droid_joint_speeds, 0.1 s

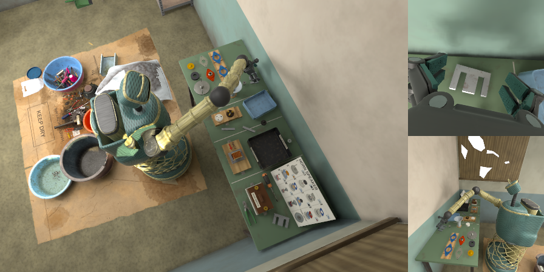R joints 123 -5 41 77 100 50 88, 935 136 65, 57 -12 -82, -21 -98 0, 112. Torso joints 487. Base. Camera 267 -707 1648, 7 30 -95, 95 -32 -3

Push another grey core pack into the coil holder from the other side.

[-0.05, -0.01, -0.02, -0.03, -0.02, -0.02, 0.01, 0.00, -0.001, 0.000, 0.000, 0.00]
